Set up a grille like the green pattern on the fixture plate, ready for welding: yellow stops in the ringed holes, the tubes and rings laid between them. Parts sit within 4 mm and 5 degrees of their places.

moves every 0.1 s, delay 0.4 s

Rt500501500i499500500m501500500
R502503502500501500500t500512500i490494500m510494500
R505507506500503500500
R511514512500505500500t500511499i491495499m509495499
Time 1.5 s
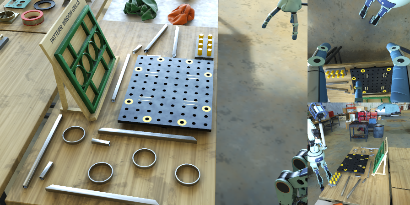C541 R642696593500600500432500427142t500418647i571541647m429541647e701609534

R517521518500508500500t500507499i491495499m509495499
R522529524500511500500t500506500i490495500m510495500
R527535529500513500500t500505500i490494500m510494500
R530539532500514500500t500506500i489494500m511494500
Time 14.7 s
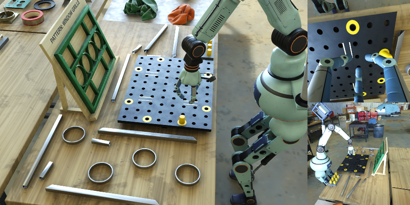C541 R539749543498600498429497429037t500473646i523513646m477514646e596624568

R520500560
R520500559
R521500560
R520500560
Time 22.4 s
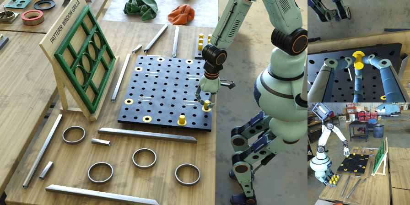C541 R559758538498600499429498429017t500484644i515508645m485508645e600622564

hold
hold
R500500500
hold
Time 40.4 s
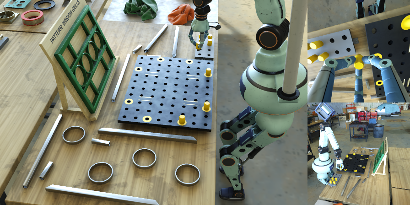C541 R556748640500600501422501437018t500484644i514509644m485509644e598616609

hold
R500502500
hold
hold
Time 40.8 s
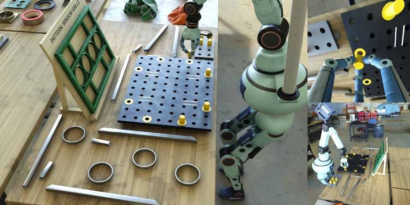C541 R546752629500600500422501437018t500484644i514509644m485509644e592618606

R500501500500500501500
R500503500499500501500
R500504500499500501500
R500505500
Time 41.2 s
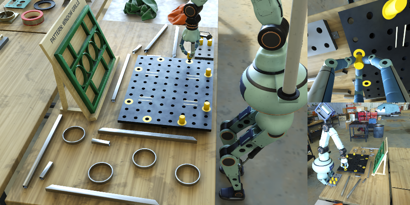C541 R546753629500600500422500437018t500484644i514509644m485509644e590619606

R501505499
R501505499
R500504500
R500504500
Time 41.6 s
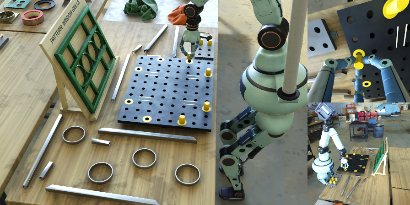C541 R546755629498600499422498437018t500484644i514509644m485509644e589620607

R500505500
R500505500
R500504500
R500504500
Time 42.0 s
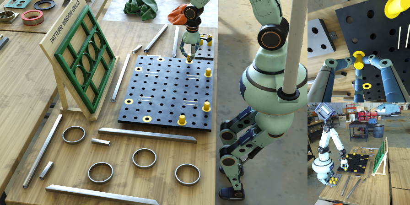C541 R546757629499600499422498437018t500484644i514509644m485509644e588621608

R500503500
hold
hold
R500500500
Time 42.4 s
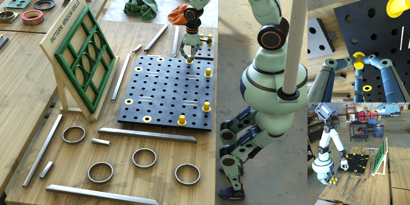C541 R546759629499600499422498437018t500484644i514509644m485509644e587622609

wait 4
R500500500
hold
hold
Rt500519489i475486482m525484482
Rt500506497i492495496m508495496
Rt500499500i501500500m499501500
Rt500497500i503502500m498502500
Rt500497500i503502500m497502500
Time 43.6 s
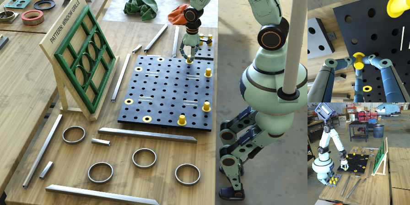C541 R546759629498600499422498437018t500484644i514509644m485509644e586622609

hold
hold
Rt500497501i502501501m498501501
R500498500t500495501i503502501m497501501
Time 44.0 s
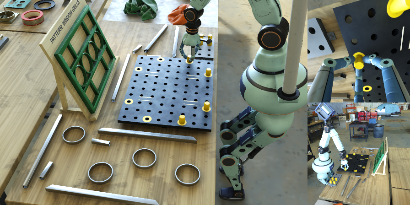C541 R546759629498600499422498437023t500481644i517510645m483511644e586622609

R500493500t500495502i504502502m496501502
R501486503t500496501m497501501
R506480514t500498501m498501501
R511478527i502500500
R516485540i501500500
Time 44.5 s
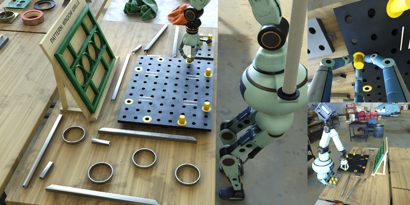C541 R546758629498600499422498437032t500476645i521512646m479512645e587621608

R520494549t500499500
R522499554
R522501554501500499500
R522501554
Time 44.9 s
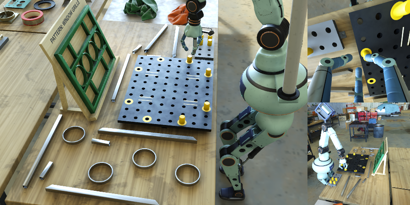C541 R551750639498600499422498437037t500474646i523513646m477513646e594618609

R521503552
R518509544
R513515534
R507517519
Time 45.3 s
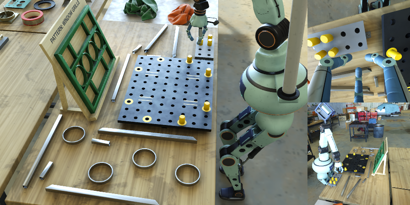C541 R560750663499600499422498437037t500473646i523513646m477513646e595620620

R503515507
R500508501
hold
hold
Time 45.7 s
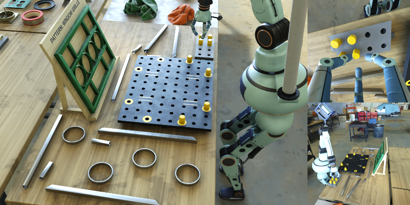C541 R566755678499600499422499437037t500473646i523513646m477513646e594625630

R500501500
R500507499500500499500
R500513499
R500515500
R500514500501500500500
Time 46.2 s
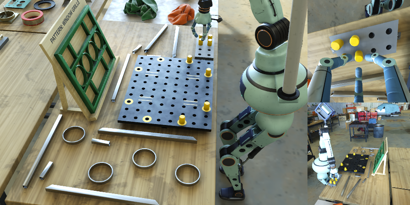C541 R566757678499600500422499437037t500473646i523513646m477513646e593626631

R500509500
hold
hold
hold
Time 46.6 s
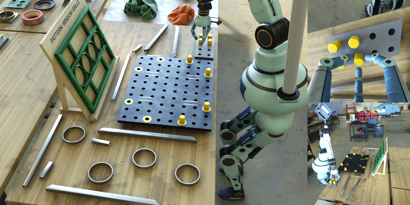C541 R566762678500600500422500437037t500473646i523513646m477513646e591629634

Rt500511500i490495500m509495500
hold
Rt500504500i498499500m502499500
Rt500508496i488493494m512493494
Rt500517490i476486484m524486484
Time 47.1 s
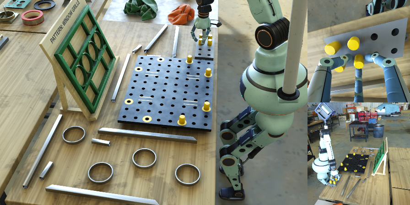C541 R566764678500600501422500437034t500475646i522512647m478513647e590630634

Rt500527484i467480474m534481474
R500495500t500530481i464479469m536480469
R500488500t500528483i466481472m534481473
R500478499t500522487i472484479m527484480
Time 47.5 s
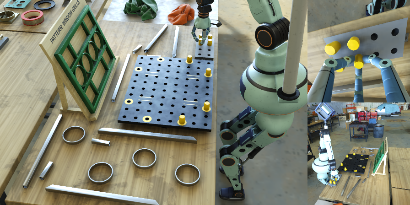C541 R566764678500600500422500437020t500482646i516509646m484509646e590630634

R499469499t500520489i473484481m526485482
R490469493t500523486i470482477m529483478
R475475482t500526483i467480472m533481473
R463486473t500529481i464479468m535480469
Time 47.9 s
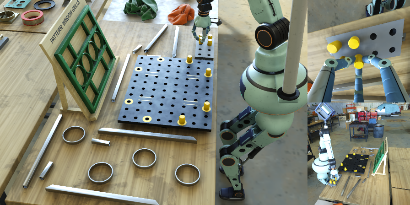C541 R566760678500600500422500437018t500483645i515509645m486508645e591629633

R456495467
R454499465m535479469
R452500464
R452500464
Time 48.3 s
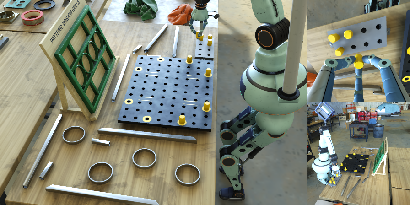C541 R559749672500600501422500437018t500483645i515509645m486508645e594623625

R453500464
R454500465
R453500465
R456502467
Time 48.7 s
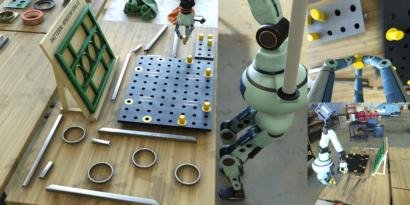C541 R536748655500600501422501437018t500483645i515509645m486508645e585625617

R462506471
R474510480
R487513491
R496510498
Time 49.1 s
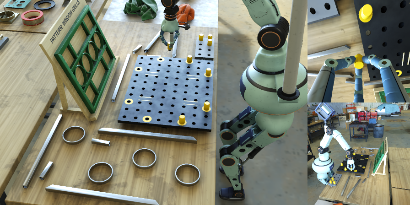C541 R516748640501600501422501437018t500483645i515509645m486508645e576629612

R500505500
R501501500
hold
hold
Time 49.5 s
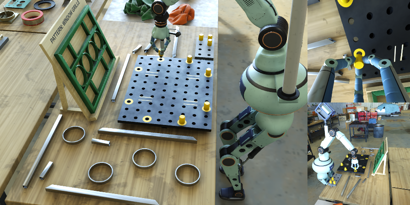C541 R509753634500600500422500437018t500483645i515509645m486508645e571634611

R500501500
R500503500499500500500
R500504500498500500500
R500504500i464478467
R500505500
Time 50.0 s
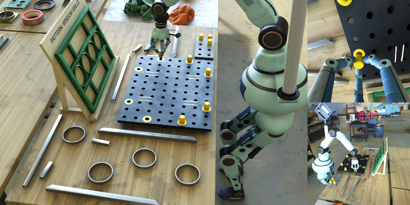C541 R509753634500600500422500437018t500483645i515509645m486508645e571634611

R500505500
R500505500
R500505500
R500505500
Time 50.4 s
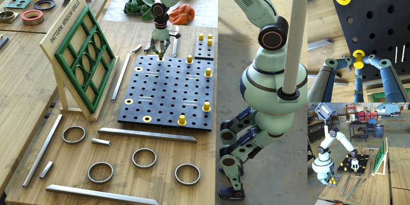C541 R509755634500600499422499437018t500483645i515509645m486508645e570635612

R500505500
R500503500
hold
hold
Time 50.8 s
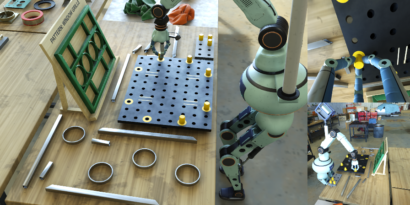C541 R509758634500600499422499437018t500483645i515509645m486508645e568636612

R500501500t500522487i471482478m529484479
Rt500508496i489493494m511494494
Rt500499500i501500500m499500500
Rt500497500i502502500m497501500
Rt500495500i504502500m496502500
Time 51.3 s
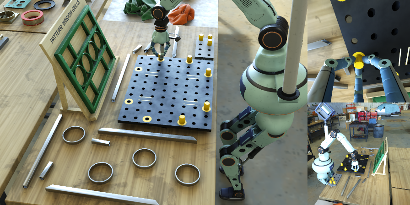C541 R509759634500600499422499437018t500483645i515509645m486508645e568637612

Rt500492500i506504500m493504500
Rt500493501i507503501m493504501
Rt500496501i504502501m495503501
R500498500m498501501
R501492500
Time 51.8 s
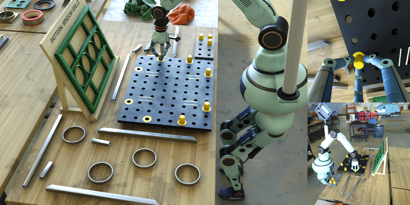C541 R509759634500600499422499437024t500480645i517511646m483510645e568637613

R503485501
R513479508500501500500
R525477515
R538484523500501500500
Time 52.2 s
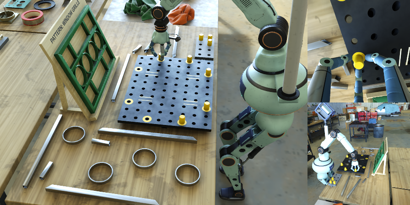C541 R509759634500600499422499437037t500473646i523513647m477513646e568637612

R546494528500502500500
R550499530
R551500530501502499500
R553500530501502499500
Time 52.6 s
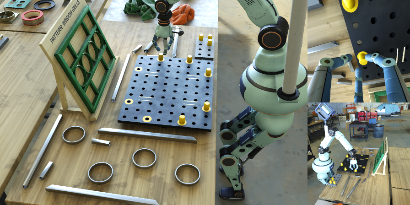C541 R517750639499600499422499438037t500473646i523513647m476513647e577629613

R551500530
R551500531500502499500
R552501531501502499500
R551501530501502499500
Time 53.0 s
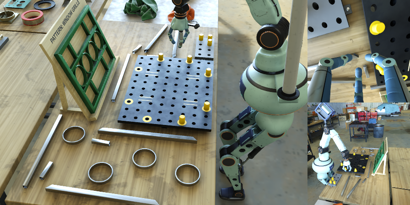C541 R536749650499600499420499440037t500473646i523513647m477513647e585624616

R549502529501502499500
R543507525
R534514520501501499500
R519516512
